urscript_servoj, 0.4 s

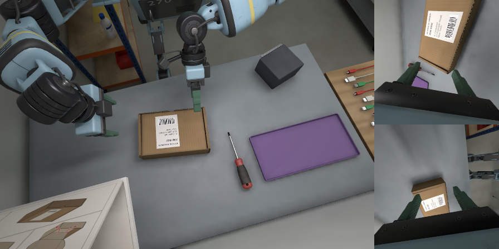R joints 138 28 -94 54 -67 107 -56, 613 -239 193, -17 15 -97, -98 5 18, 80. L joints 144 15 -104 99 76 -72 -6, 581 5 141, 58 -5 -82, -81 6 -58, 80. Torso joints 352. Base. Camera 846 -47 703, -32 2 -95, 18 98 -4
servoj([2.4160, 0.4864, -1.6393, 0.9500, -1.1688, 1.8597, -0.9718]) # right
rq_move(70) # right
servoj([2.5181, 0.2614, -1.8181, 1.7347, 1.3184, -1.2596, -0.1006]) # left
rq_move(71) # left
set_torso([0.352])
set_base([0.000, 0.000, 0.0000])

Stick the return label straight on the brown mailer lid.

servoj([2.4278, 0.4874, -1.6448, 0.8997, -1.1787, 1.8879, -1.0210]) # right
servoj([2.5428, 0.3960, -1.8005, 1.6129, 1.4753, -1.2671, -0.3926]) # left
set_base([0.000, 0.000, 0.0004])
